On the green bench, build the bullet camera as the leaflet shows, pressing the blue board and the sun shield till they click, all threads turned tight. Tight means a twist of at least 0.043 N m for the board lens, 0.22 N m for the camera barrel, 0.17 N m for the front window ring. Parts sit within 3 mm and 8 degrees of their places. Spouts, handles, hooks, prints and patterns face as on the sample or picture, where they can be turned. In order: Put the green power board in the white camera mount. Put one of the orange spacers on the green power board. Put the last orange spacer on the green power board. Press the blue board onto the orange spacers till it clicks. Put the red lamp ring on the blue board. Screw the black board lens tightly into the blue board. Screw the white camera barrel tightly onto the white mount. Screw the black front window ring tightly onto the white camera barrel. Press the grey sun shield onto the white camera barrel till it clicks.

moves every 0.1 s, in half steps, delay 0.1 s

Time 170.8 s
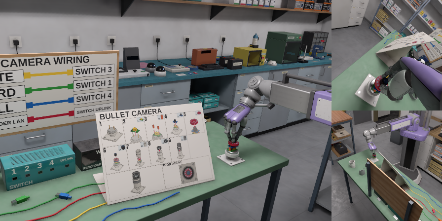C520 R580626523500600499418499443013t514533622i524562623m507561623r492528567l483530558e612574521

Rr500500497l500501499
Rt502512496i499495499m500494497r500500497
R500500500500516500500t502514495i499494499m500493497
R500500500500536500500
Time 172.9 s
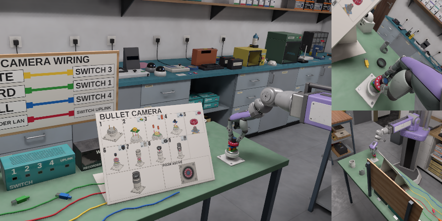C520 R581626523500600499431500573013t515533622i524563623m506561623r492528564l483531556e617574485

R500500500t502514495
Rt502512496i499495499m500495498
Rt502510496i500497499m500496498
R500500500500502500500
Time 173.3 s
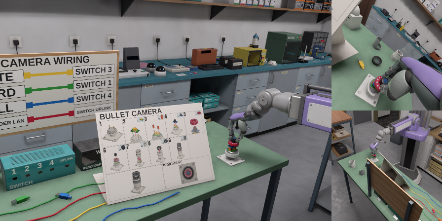C520 R581626523500600500443500582014t514532622i523562623m506560623r492528564l483531556e615574482

R500500500500516500500t502511496i499496499
R500500500500536500500t502512496i499495499m499495498
R500500500498568499500t502514496i499494499m499494498
R500500500498598499500
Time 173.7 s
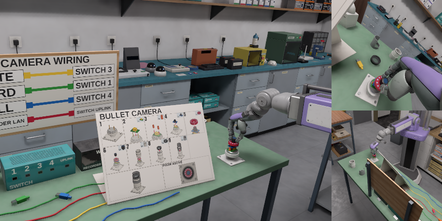C520 R581626523500600500451500587014t515532622i524562623m506561623r492528564l483531556e613574481

R500500500500600500500
R500500500503582500500
R502498501501548498500t502514495
R502498501501522498500
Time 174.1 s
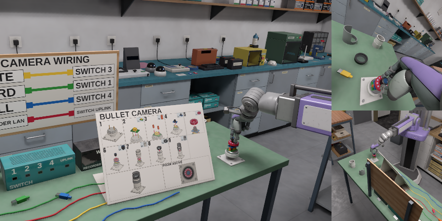C520 R581626523499600500508500600013t514533622i524562623m506560623r492528564l483531556e600574477

R502500501
hold
hold
R502500501500520500500
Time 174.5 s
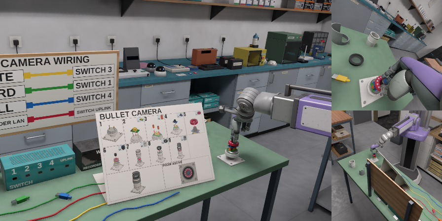C520 R581626523500600500518500598013t514533622i524562623m506560623r492528564l483531556e597574477

R502500501500544500500
R500500500500578500500
R500500500500598500500
R500500500498596499500
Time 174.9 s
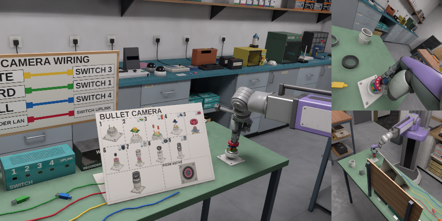C520 R581626523500600500542500591013t514533622i524562623m506560623r492528564l483531556e591574479

R502500501498576499500t505514495
R502500501498544499500
R503498500
R503498500500504500500t510514496i498495499m500492497
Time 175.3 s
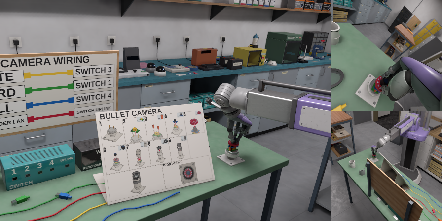C520 R580626523500600500581500559013t510533621i524561623m506561623r492528564l483531556e579574487

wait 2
Rt506507498i499497499m500496498r500500499
Rt500501500i501500500m499500500r501500500
Rt500499500i500501500m500501500r499500500
Rm500501500r499500500
Rt501499500i500501500m500501500
Ri500501500m500501500
Rt501495500i500506501m500505500r500500501l500500501
Rt504492500i499508500m500507500r500501505l500500502
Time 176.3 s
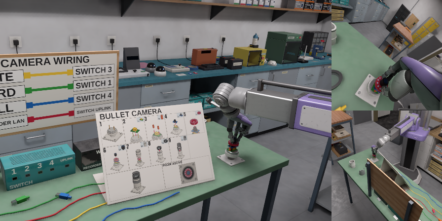C520 R580626523500600500582500558017t509531622i524563623m506563623r492528564l483531557e578574487

Rt504495500i499506500m500505500r500501506l500500509
Rt504499500
Ri500500499r499502508l500501508
hold
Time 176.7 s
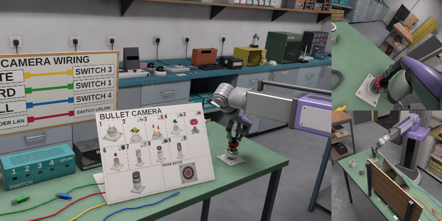C520 R580626523500600500582500557030t514525622i523570623m506570623r492529571l482531564e578574487

Rr499501503l500502504
Rr500501502l500501502
Rl500501502
Rr500500501
hold
Rt500502500m500497499l500500501
R501500498t500505500i500497500m500494499
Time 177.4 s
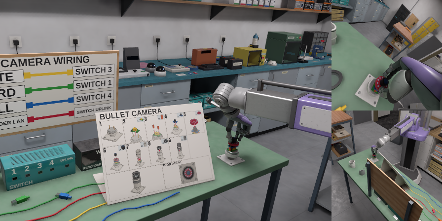C520 R580626523500600500582500557029t515526622i524569623m506570623r491531578l482533570e578574487

hold
Rt500504500i500497500m500495500
Rt500504500i500497500m500496500
Rt500504500i500497500m500496500
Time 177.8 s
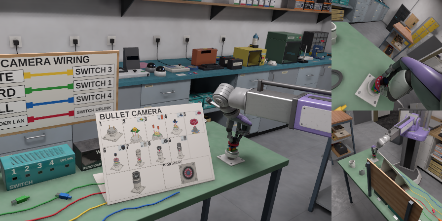C520 R580626523500600500582500557019t515530622i524566623m506563623r491531578l482532570e578574487

Rt500499500i500497500m500501500
Ri500497500m500501500
Ri500496500
Rt500503500i500501500m500499500
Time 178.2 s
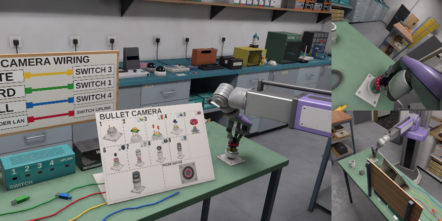C520 R580626523500600500582500557018t515530622i524563623m506563623r491531578l482532570e578574487

Rt501508498i499498500m500496499r500499498l501500499
Rt501509497r500499496l501499496
Ri499496499m500496498r500499496l502499496
Rt501509497i500495499m500495498r500499496l502499496
Rt501511497m499494498r500499496l502500496
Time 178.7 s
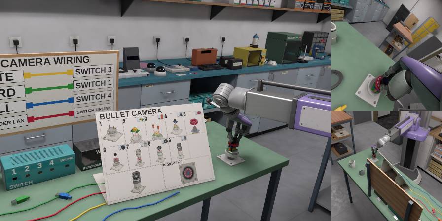C520 R580626523500600500582500557015t515532622i523563623m507562623r491530575l483531566e578574487

Ri499495499r500499496l501499496
R502498501500504500500t501512496i499494499r500499496l501499496
R503498500500516500500m500494498r500499496l500499496
R503498500500532500500t501513496r500499496
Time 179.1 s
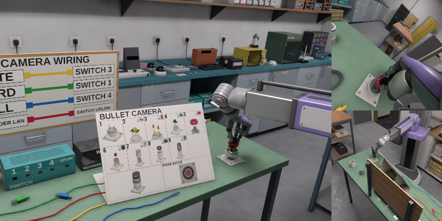C520 R580626523500600500583500556014t514532622i523562623m506561623r492529571l484530561e578574487

R503498500499548502500r500499496
R502498501499560502500r500500496l500501499
R501498498500562500500t504514495m500493497r500500496
R501498498498556499500t506515495i499495499l500501499
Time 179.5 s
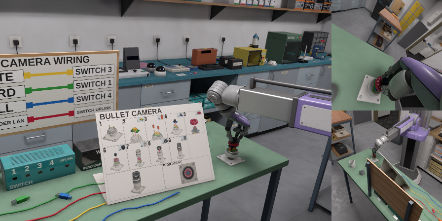C520 R580626523499600500596501527013t511533622i524561622m506562623r492528567l483530558e574574493

R503498497498542499500t509516494i498494498m499491496r500500497
R501498498500530500500
R503498497500516500500t511516495m499490496
Rr500501498
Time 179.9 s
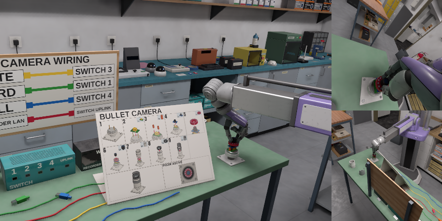C520 R580626523500600500600500503013t509533621i524560622m506562623r492528565l483531556e571575501

Rt513516494
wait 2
Rt507508498i499497499m500495498r500500499
Rt499500500i500499500m499500500r500499500
Rt500499500i500501500m500501500r500499500
Rr499500500
Rt501499500i500501500m500501500r500501500
Ri500501500m500502500
Rt501495500i500505500m500505500
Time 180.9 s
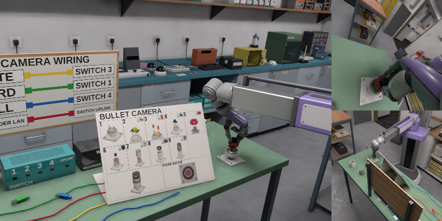C520 R580626523500600500600500500017t508531622i524562622m506563623r492529565l483531556e570574502

Rt504494500i500509500m500506500r499501504l500500502
Rt505495500i499508500r499501506l499501507
Ri499504501l500500507
Rt503500501i500500501l500501509
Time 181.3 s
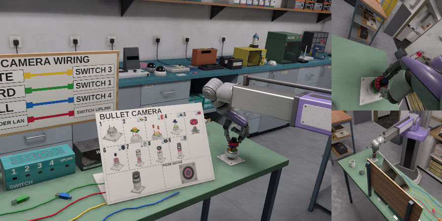C520 R580626523500600500600500500029t513525622i524571622m506569623r491530570l482531561e570574502

Rt502500500i500498500r500501503l500501505
Rr500501503l500501504
Rr500501503
Rr500501503l500501502
R502496501t500498500i500503500m500502500r500500502l500501502
R502482501t500494500i500506500m500506499l500500502
